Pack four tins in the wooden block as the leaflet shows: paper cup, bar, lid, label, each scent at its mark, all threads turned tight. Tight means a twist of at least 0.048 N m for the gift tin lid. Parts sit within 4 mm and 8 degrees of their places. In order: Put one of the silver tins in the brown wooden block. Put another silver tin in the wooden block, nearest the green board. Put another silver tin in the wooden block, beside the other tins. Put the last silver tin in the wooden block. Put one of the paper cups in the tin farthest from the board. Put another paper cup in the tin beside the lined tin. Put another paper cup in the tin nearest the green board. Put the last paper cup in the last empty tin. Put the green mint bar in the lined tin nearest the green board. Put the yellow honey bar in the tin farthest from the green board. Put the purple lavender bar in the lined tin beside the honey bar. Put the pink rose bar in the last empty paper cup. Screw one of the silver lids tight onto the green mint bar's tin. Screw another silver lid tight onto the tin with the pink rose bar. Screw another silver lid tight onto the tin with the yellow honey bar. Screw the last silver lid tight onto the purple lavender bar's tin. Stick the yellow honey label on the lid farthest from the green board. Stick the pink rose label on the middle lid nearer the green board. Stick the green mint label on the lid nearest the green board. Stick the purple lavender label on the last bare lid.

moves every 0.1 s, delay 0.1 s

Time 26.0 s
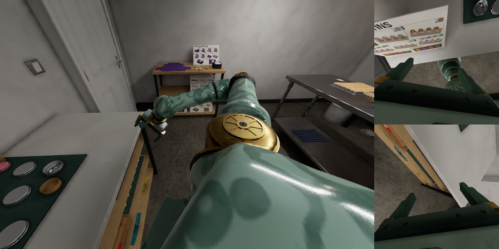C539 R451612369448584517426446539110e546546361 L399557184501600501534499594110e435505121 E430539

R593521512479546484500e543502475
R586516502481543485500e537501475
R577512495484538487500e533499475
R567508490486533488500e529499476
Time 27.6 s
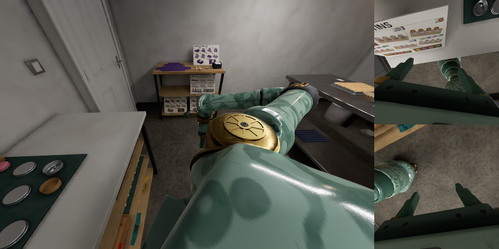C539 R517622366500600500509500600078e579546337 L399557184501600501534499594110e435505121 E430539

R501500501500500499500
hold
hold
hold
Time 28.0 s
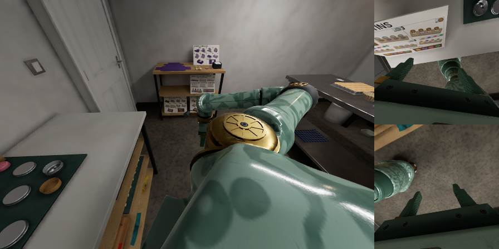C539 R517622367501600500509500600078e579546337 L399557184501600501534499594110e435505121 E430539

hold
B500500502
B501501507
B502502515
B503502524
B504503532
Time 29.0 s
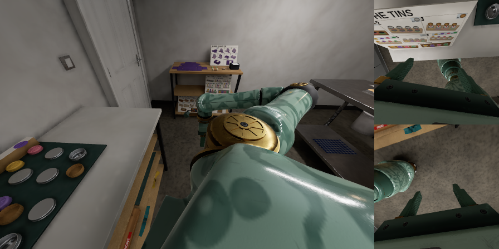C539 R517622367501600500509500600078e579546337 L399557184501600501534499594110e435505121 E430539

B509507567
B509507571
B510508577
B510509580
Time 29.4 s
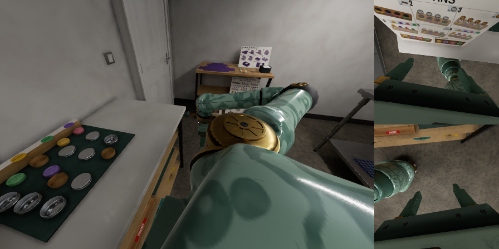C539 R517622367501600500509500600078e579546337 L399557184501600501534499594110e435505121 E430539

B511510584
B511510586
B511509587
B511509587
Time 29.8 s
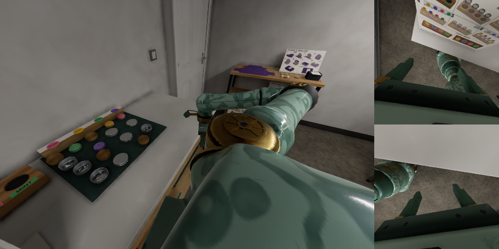C539 R517622367501600500509500600078e579546337 L399557184501600501534499594110e435505121 E430539

B511509588
B511510586
B511509584
B511509581
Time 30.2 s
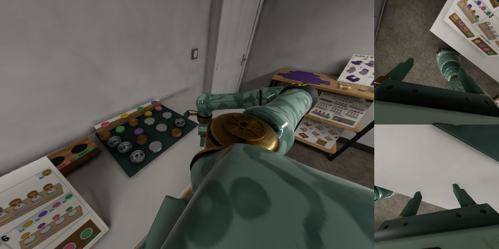C539 R517622367501600500509500600078e579546337 L399557184501600501534499594110e435505121 E430539

B510508577
B509508573
B509507567
B508507561
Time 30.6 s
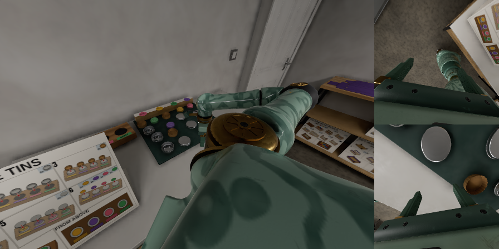C539 R517622367501600500509500600078e579546337 L399557184501600501534499594110e435505121 E430539

B508506556
B507505549
B506504542
B504504534
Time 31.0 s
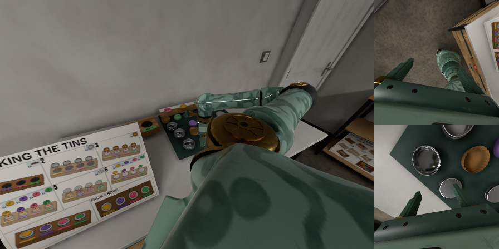C539 R517622367501600500509500600078e579546337 L399557184501600501534499594110e435505121 E430539

B503503525
B502502517
hold
hold
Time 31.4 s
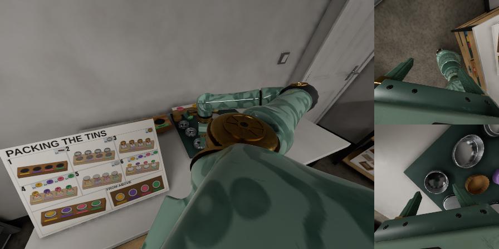C539 R517622367501600500509500600078e579546337 L399557184501600501534499594110e435505121 E430539

hold
hold
hold
hold
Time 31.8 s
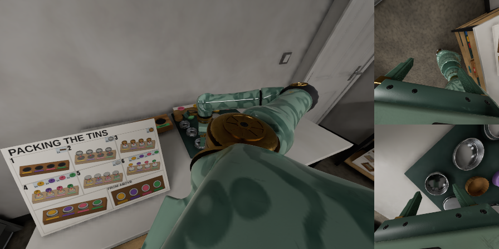C539 R517622367501600500509500600078e579546337 L399557184501600501534499594110e435505121 E430539

hold
hold
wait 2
R499509500
R498518501
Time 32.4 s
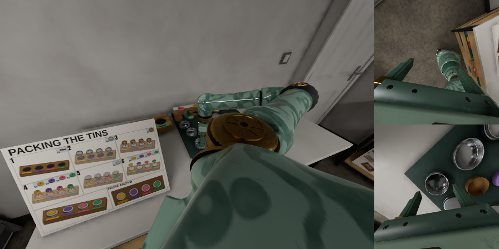C539 R517623367501600500509500600078e579546337 L399557184501600501534499594110e435505121 E430539

R497520501
R499515501
R500510500e499505501
R500506500e500504500
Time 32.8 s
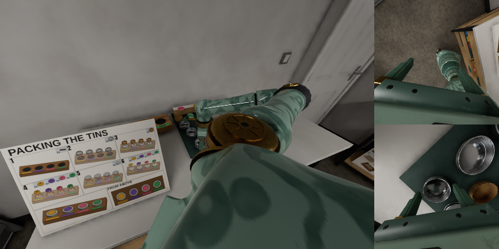C539 R516630367501600500509500600078e577547339 L399557184501600501534499594110e435505121 E430539

Re500502500
hold
R501499500500500500482
hold
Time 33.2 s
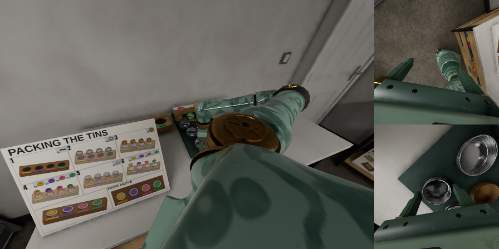C539 R516631367501600500509500600076e577548340 L399557184501600501534499594110e435505121 E430539

hold
R500500500
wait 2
R499482500
R495464501e503491497
R477459507e490490512
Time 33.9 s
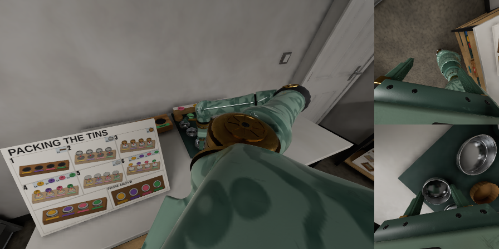C539 R516628367500600500509500600065e577547339 L399557184501600501534499594110e435505121 E430539

R456464515e470492531
R440476522e454498542
R434487524
R432494525
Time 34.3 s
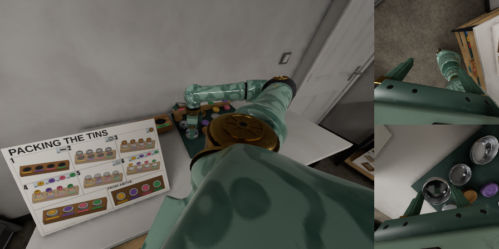C539 R501614373501600500509500600065e567545349 L399557184501600501534499594110e435505121 E430539

R432497524
R432499524
R432500524501500502500
R433500525e431501513
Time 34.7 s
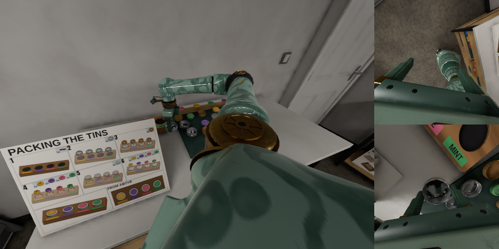C539 R473612383502600499509501600065e540545363 L399557184500600501534499594110e435505121 E430539

R432499525
R433498525
R435500524
R445499521
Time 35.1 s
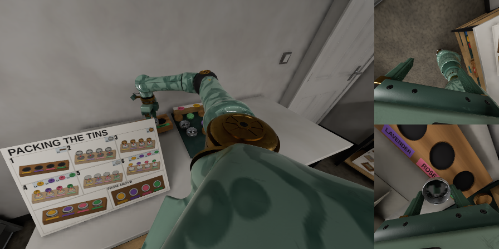C539 R446613393501600499509501600065e511546366 L399557184501600501534499594110e435505121 E430539

R459500516
R478499509
hold
hold
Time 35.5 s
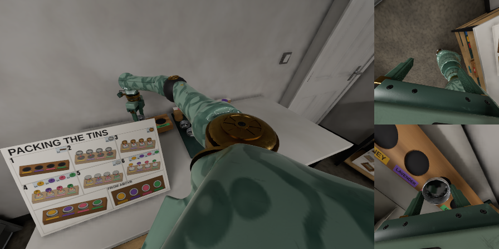C539 R428613399501600499509501600065e487548359 L399557184501600501534499594110e435505121 E430539

hold
hold
R500500500
hold
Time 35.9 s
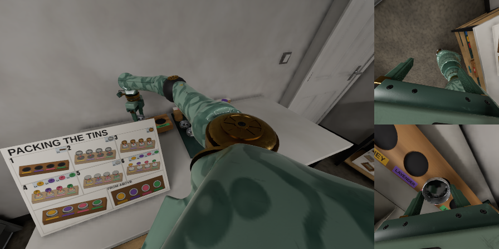C539 R428613400500600500509500600065e487548359 L399557184501600501534499594110e435505121 E430539

hold
R508510503
R515519506
R514522505
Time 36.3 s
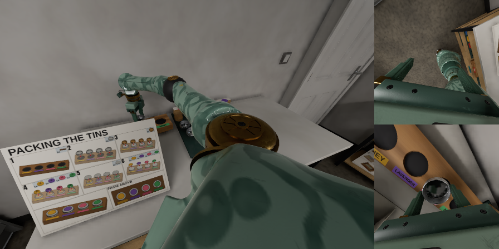C539 R429614400500600500509500600065e488549360 L399557184501600501534499594110e435505121 E430539

R509519503
R504515501
R501511500
R500506500
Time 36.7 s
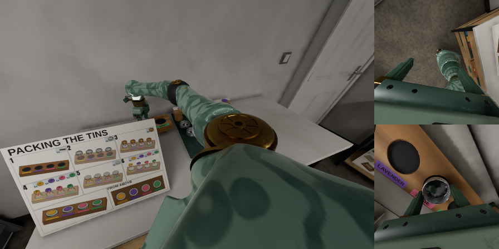C539 R433622402500600500509500600065e490553360 L399557184501600501534499594110e435505121 E430539

R500502500
hold
hold
hold
R501499500500500500511
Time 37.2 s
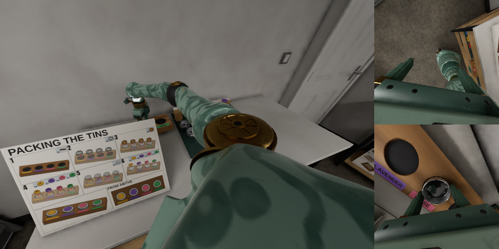C539 R433624402500600500509500600065e489554360 L399557184501600501534499594110e435505121 E430539

hold
hold
R500500500
hold
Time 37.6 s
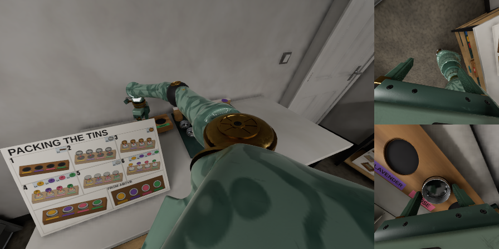C539 R433624402500600500509500600076e490553360 L399557184501600501534499594110e435505121 E430539

hold
hold
R506486500
R514475500e522483509
R535477500
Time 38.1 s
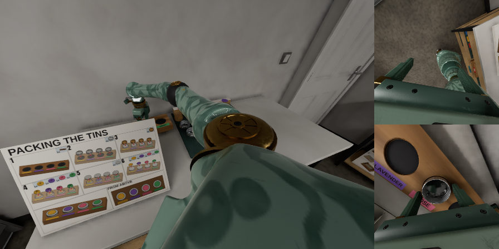C539 R433623402500600500509500600076e491553360 L399557184501600501534499594110e435505121 E430539

R554488500
R566497501
R567500501499500500503
R568502500
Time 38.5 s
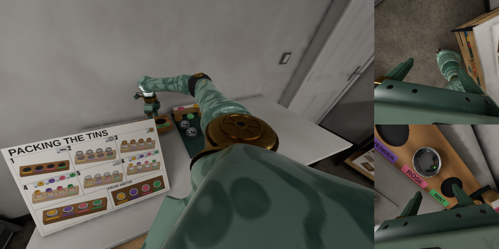C539 R452617402500600501509499600076e513548366 L399557184501600501534499594110e435505121 E430539

R568502500
R568502500
R568503500
R568503501e551495483
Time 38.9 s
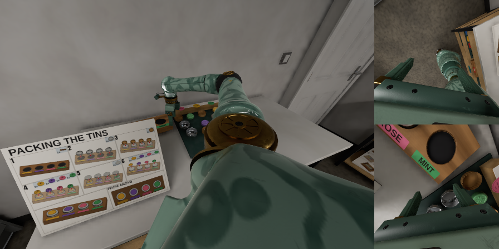C539 R479617402500600501509499600079e538546363 L399557184501600501534499594110e435505121 E430539

R568502501e548498479
R568502500
R567503500
R566503500
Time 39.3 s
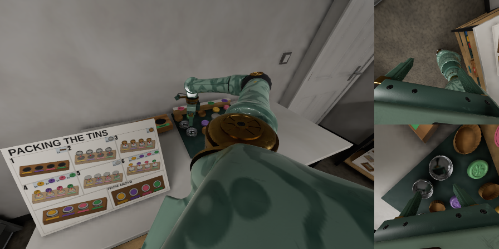C539 R511619402500600500509500600079e562544353 L399557184501600501534499594110e435505121 E430539

R567503501e532499475
R567502501e529503475
R566502500e525504476
R566502500e522503476
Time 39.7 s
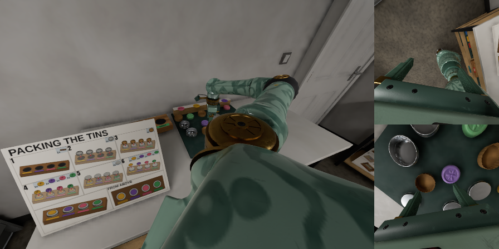C539 R535620403500600500508500600079e572544345 L399557184501600501534499594110e435505121 E430539

R566502500e518506480
R566503500
R567503500
R566503500
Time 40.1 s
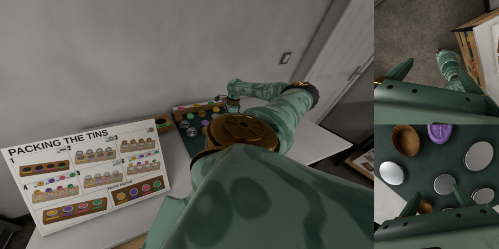C539 R565621403499600499508501600079e581547335 L399557184501600501534499594110e435505121 E430539

R563502500
R552502500
R539501500
R521500501
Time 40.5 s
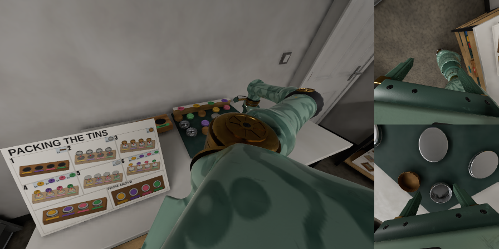C539 R587622403499600499509501600079e581549334 L399557184501600501534499594110e435505121 E430539

R507500501
hold
hold
R500499500
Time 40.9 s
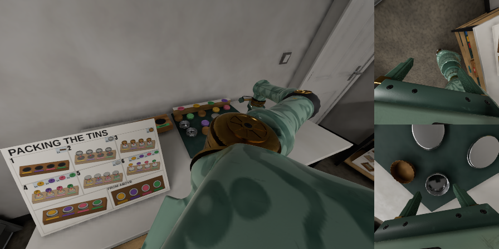C539 R593622403500600500508501600079e581550334 L399557184501600501534499594110e435505121 E430539

hold
hold
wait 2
R499509501
R498518501
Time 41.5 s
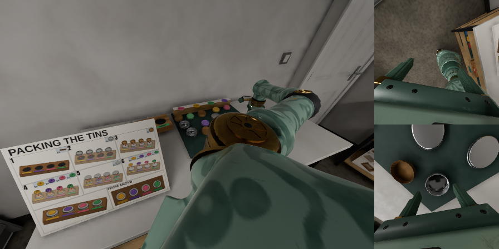C539 R593622403500600500509500600079e581550334 L399557184501600501534499594110e435505121 E430539

R498520502
R499516501
R500510500
R500506500
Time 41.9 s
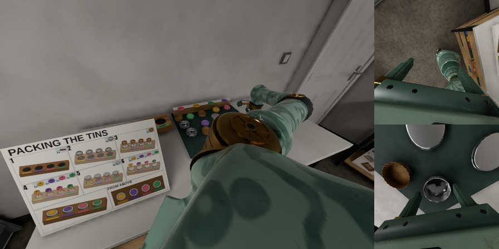C539 R592629404500600499509501600079e579554336 L399557184501600501534499594110e435505121 E430539

hold
hold
hold
R500500499500500500481
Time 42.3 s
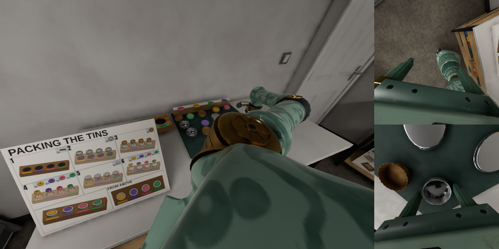C539 R592631404500600500509500600079e579555336 L399557184501600501534499594110e435505121 E430539

hold
hold
hold
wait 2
R500483500
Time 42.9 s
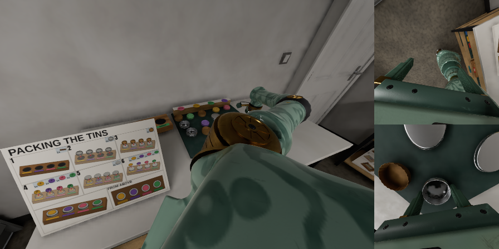C539 R592631404500600500509500600065e579555336 L399557184501600501534499594110e435505121 E430539

R496467500
R479460501
R460463502e504478497
R445474503
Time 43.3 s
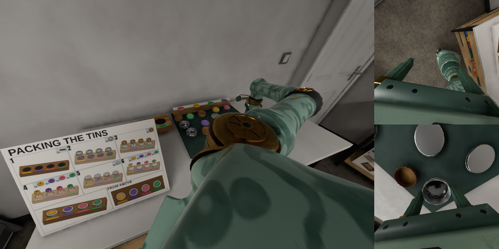C539 R587618404500600500509500600065e581549334 L399557184501600501534499594110e435505121 E430539

R436485504
R432494504
R432498504500500501500
R432499504e483497520
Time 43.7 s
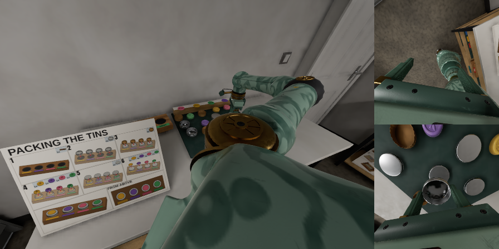C539 R561612405501600500509500600065e579541337 L399557184501600501534499594110e435505121 E430539

R431500503e479500523
R432500504e476500523
R433500504e471502526
R432499503
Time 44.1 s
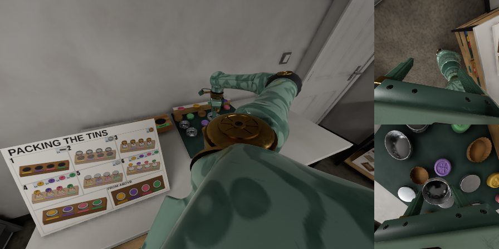C539 R533613407500600500509500600065e571541346 L399557184501600501534499594110e435505121 E430539

R433499503
R434500503
R433500504
R432500503
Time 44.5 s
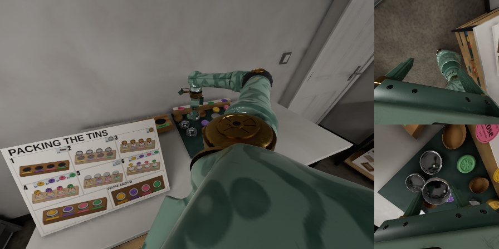C539 R505613408500600500509500600065e556542356 L399557184501600501534499594110e435505121 E430539

R433499503
R433499503
R434499504
R433500504
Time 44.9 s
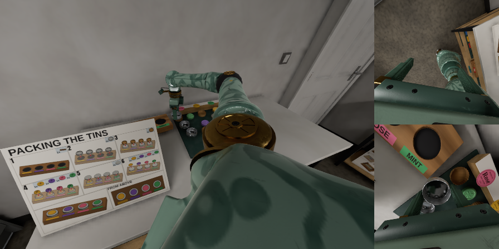C539 R477613410500600500509500600065e535546364 L399557184501600501534499594110e435505121 E430539

R436500503e437505503
R448499502
R461498503501500501500
R480499502
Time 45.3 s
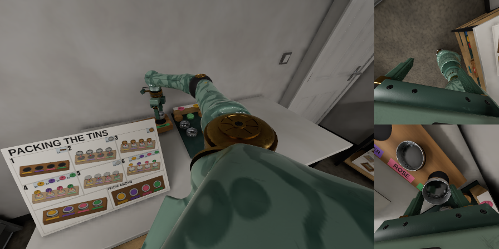C539 R452613411500600500509500600065e506549365 L399557184501600501534499594110e435505121 E430539

R493499501
hold
hold
hold
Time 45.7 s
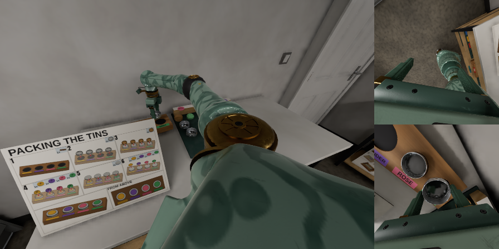C539 R449613411500600500509500600065e504549364 L399557184501600501534499594110e435505121 E430539

R501500500
hold
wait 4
R508509502
R516519504
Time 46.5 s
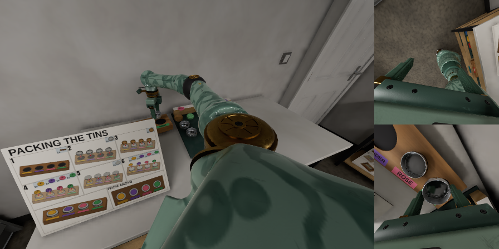C539 R450613411500600500509500600065e504549365 L399557184501600501534499594110e435505121 E430539

R515522504
R509518503
R503514501
R501512500
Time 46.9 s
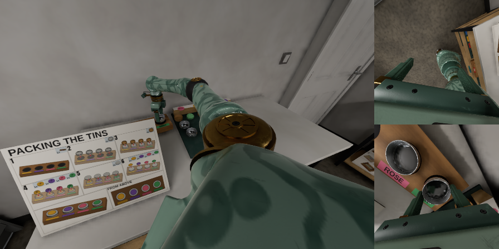C539 R455621413500600500509500600065e507552365 L399557184501600501534499594110e435505121 E430539

hold
R501502499
hold
hold
